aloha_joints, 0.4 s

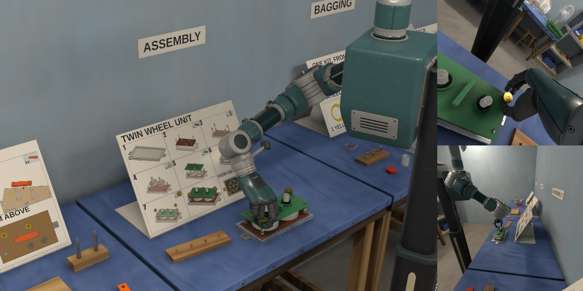R joints 54 22 -92 91 93 -76 -95, 317 42 65, -1 0 -100, -94 34 1, 29, tips 14 25 124, 24 68 126, 6 69 125, -9 40 63, -22 40 56. Torso joints 841. Base. Camera -258 1300 980, 44 -78 -45, -87 -50 1
[0.936, 0.377, -1.612, 1.584, 1.632, -1.327, -1.661, 0.30, 0.014, 0.025, 0.124, 0.024, 0.068, 0.126, 0.006, 0.069, 0.125, -0.009, 0.040, 0.063, -0.022, 0.040, 0.056, 0.841, 0.000, 0.000, 0.000]

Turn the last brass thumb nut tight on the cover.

[0.935, 0.379, -1.612, 1.584, 1.631, -1.326, -1.658, 0.20, 0.015, 0.031, 0.125, 0.024, 0.062, 0.126, 0.006, 0.063, 0.126, -0.009, 0.040, 0.065, -0.021, 0.039, 0.060, 0.841, 0.000, 0.000, 0.000]
